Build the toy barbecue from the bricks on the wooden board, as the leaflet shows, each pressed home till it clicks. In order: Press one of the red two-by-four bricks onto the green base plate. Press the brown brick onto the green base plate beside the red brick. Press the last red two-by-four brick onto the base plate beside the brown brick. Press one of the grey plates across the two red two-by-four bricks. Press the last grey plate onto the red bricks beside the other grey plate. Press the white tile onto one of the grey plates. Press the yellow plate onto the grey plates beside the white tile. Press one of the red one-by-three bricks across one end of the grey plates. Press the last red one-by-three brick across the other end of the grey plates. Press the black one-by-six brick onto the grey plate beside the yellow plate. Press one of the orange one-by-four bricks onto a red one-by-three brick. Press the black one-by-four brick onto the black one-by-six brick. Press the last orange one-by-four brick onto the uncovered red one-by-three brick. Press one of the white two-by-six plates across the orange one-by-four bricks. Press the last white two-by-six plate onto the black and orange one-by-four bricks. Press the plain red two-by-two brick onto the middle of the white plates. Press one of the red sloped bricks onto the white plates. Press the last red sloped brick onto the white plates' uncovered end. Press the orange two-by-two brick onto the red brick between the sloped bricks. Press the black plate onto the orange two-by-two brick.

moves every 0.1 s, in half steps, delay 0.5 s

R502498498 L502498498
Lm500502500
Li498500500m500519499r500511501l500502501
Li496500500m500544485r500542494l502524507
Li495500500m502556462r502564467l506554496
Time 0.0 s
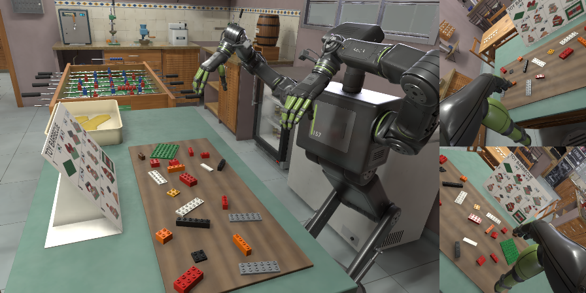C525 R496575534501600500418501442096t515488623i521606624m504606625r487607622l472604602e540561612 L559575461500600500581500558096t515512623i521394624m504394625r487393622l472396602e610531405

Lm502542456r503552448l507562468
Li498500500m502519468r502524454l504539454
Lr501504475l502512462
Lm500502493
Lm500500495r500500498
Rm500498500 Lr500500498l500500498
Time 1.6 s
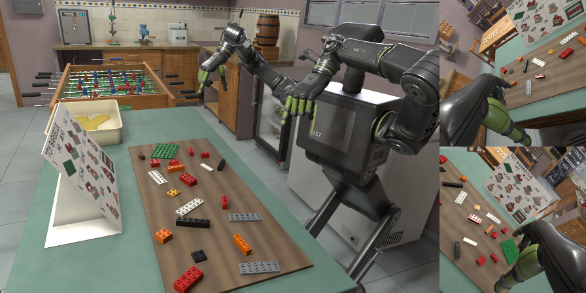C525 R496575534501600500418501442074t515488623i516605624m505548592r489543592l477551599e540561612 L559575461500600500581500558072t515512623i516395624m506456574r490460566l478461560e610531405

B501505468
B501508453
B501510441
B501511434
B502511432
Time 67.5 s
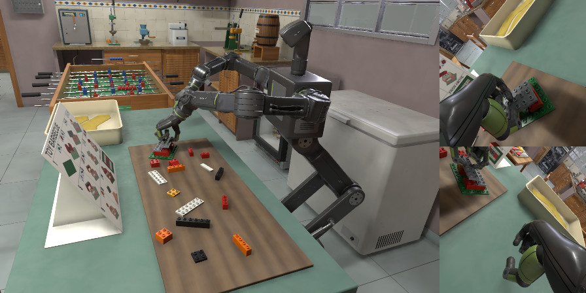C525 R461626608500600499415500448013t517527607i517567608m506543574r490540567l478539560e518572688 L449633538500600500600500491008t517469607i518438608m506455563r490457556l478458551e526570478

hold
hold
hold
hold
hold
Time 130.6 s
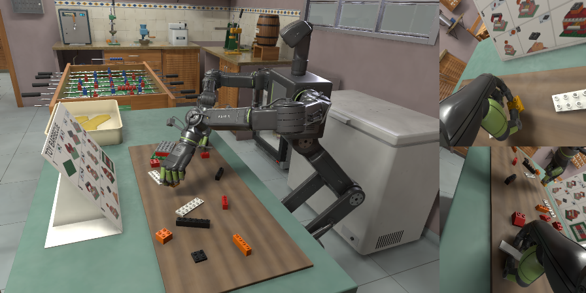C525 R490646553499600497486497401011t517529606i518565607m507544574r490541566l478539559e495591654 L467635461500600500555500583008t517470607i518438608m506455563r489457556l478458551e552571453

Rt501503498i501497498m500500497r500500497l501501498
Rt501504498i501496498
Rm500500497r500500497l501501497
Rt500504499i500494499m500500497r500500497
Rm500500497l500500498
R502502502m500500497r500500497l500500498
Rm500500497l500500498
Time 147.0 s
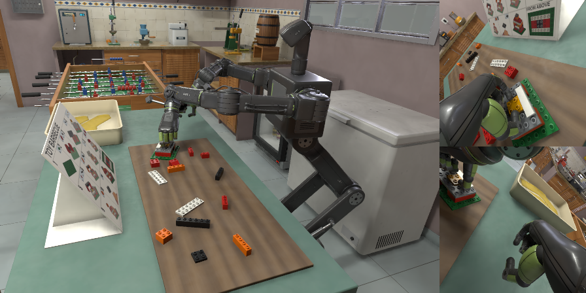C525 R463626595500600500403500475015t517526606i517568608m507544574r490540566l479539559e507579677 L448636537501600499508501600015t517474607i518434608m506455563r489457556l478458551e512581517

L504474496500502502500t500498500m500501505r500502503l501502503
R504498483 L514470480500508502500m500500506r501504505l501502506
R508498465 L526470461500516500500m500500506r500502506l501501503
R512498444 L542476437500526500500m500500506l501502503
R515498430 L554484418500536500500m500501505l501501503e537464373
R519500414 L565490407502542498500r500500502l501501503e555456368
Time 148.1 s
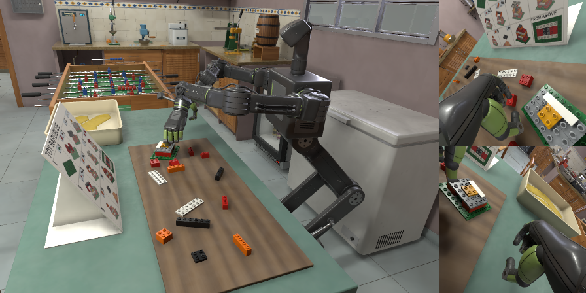C525 R466627582501600500403500475015t517526606i517568608m507544574r490540566l479539559e501579668 L458629522500600499532501595015t517474607i517432608m506456573r490460563l479461557e517573494

R519528414 L570506400500546500500e642530413
R515526432 L568506400500546500500e652532430
R510520457 L568510402500546500500e658534449
R506516477 L566514403500546500500
R503510492 L565514407500544502500
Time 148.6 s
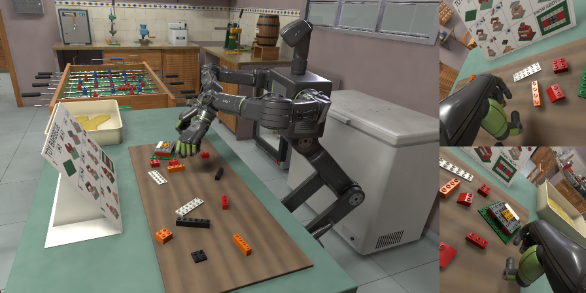C525 R473632551500600500404500474015t517526607i517568608m507544574r490540566l479539559e491580638 L478628494500600500569500572015t517474607i517432608m506456574r490460566l479461560e544570459

L561516411500542502500
L550516422500536500500
L540512438498528500500
L528512459498520500500
L518512476500512500500
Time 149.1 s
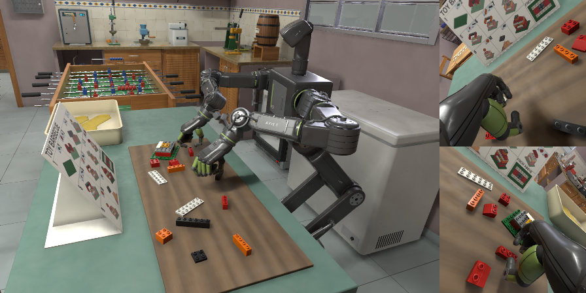C525 R476639537500600500403500474015t517526606i517568608m507544574r490540566l479539559e491584621 L497632466500600500593500536015t517474607i517432608m506456574r490460566l479461560e585579442

L511508489
R502498502
hold
hold
hold
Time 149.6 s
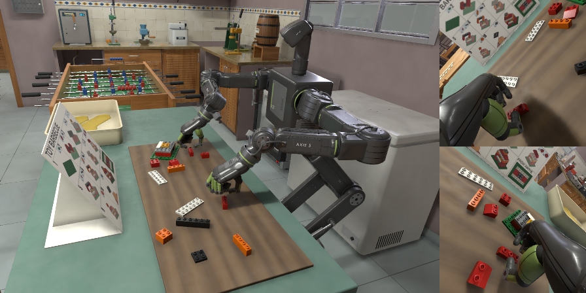C525 R476639537500600500404500474015t517526607i517568608m507544574r490540566l479539559e491585621 L508637449500600500600500509015t517474607i517432608m506456574r490460566l479461560e608586444

hold
L501496506
L501496508
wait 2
L500500502
R501506506 L502508498498502500500
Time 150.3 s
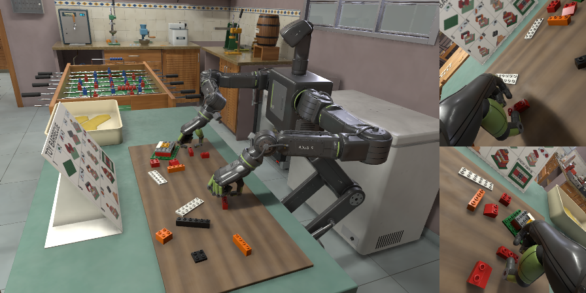C525 R476639537500600500404500474015t517526606i517568608m507544574r490540566l479539559e491585621 L509638448500600500600500508015t517474607i517432608m506456574r490460566l479461560e609586444

R501514508500502500500 L503516494498504500500
R503518508 L504520496
R502516504 L502516500
R502512502 L500510502
R502506502 L500506502
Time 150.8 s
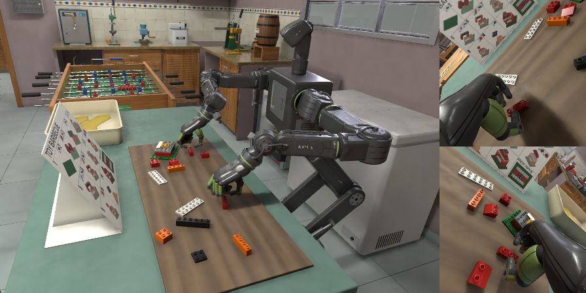C525 R476639537500600500404500474015t517526606i517568608m507544574r490540566l479539559e491585621 L509638448500600500600500508015t517474607i517432608m506456574r490460566l479461560e609586444

hold
hold
hold
Rt500505500i500495500 L502496504500498500500t500495499i501505500
hold
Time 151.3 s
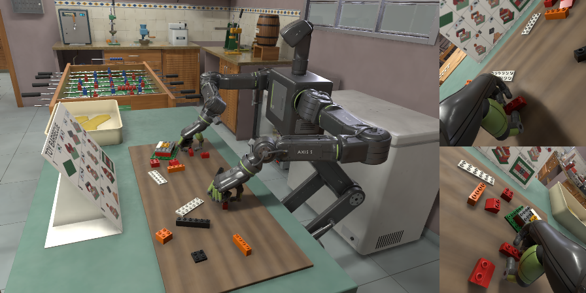C525 R476644537500600500403500475015t517526606i517568608m507544574r490540566l479539559e491587621 L509643447500600499600500506015t517474607i517432608m506456574r490460566l479461560e609586444

Ri500495500 Li501505500
Ri501495500 L500496502t500498500i500505500
Rt500501500i501495500 Li500505500
Rt500497500i501495500 L500496502502500502500t500503500i500505500
R500498504 Lt500504500i501505500
R500496504t500502499i500498499 L502496502500500500500i501505500
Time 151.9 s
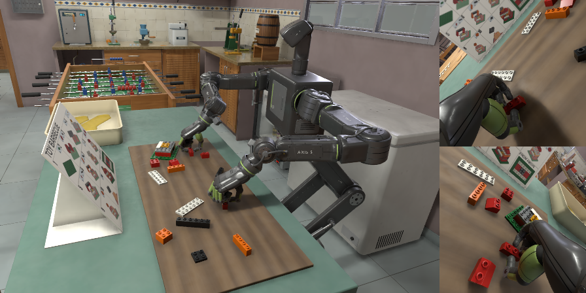C525 R476644537500600500403500475009t517530607i518564608m507544574r490540566l479539559e491588621 L509643447500600500600500507009t517470606i518436608m506456574r490460566l479461560e609586444

R502488502t500505498i500497497m500500498r500500498l500501498 L502488504i501505500
R502476502t501508497i501495496m500500497r500500497l501500497 L502476504i500505499
R500460502502498500500i501494497l501501497e498472498 L502456502t500498500i500501499
R494448505502490500500i501493497m500500497r500500497l501501497e499464506 L502446502t500495499i500503498m500500498r500500498l500499499e502498498
R479448510500472500500t500505498m500500497r500500497 L502462502t501493498i501504497m500500497r500500497l501500497e500502502
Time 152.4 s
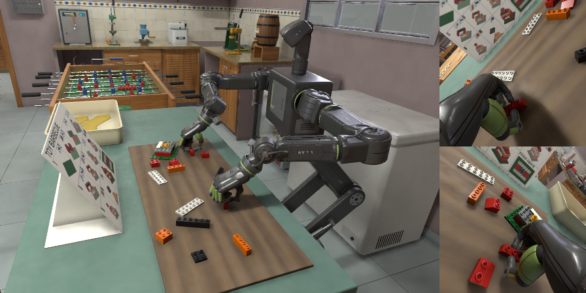C525 R476644538500600500403500475008t517528607i519558608m507544574r490540566l479539559e491588621 L509643447500600501600500507008t517472606i519443608m506456574r490460566l479461560e609586444

R463456516500452500500m500500497l500500498 Lt500495500i500502500m500500501r500500501l501500500e500504502
R456466519500442500500m500500497r500500497l500500498 Lt500496501m500500502r500500502l500500501
R456474521500442498500 Lt500496501i500500502r500500502
R458484520500442498500m500500497r500501497l500501498 Lt500495500
R458492518500442500500 Lt500495500
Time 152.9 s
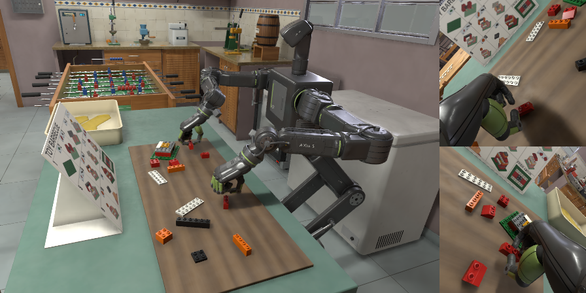C525 R475635538500600501405500468004t518532606i518559608m507544570r490540562l479540556e491582622 L509634447500600500600500507003t517470606i519447607m506456573r490460565l478461559e610586444

R458498518500442500500m500500497r500501498l500501498 L502496502t500495500
R458502518500442500500 Lt500496500
R460504518500444500500 Lt500500499
R463504516500450500500m500501499r500501499 Lt500498498i500503498m500500499r500500498l501500499
R471504513498458500500 Lm500500497r500500497l501500497
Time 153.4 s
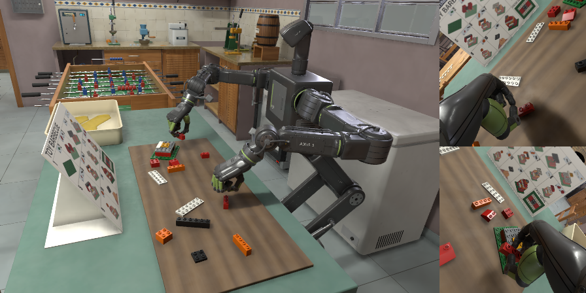C525 R463628542500600501434501424004t518533606i518559608m507544566r490541558l478541553e491581636 L509634447500600500600500507000t518463606i519449608m506457574r490460566l478461560e610586444

R479506510498468500500 Lr500500497
R487510509500478502500 Lm500500497r500500497
R493508507500486502500 Lm500500497r500499498l500499498
R498504504 Lm500500497r500499498
hold
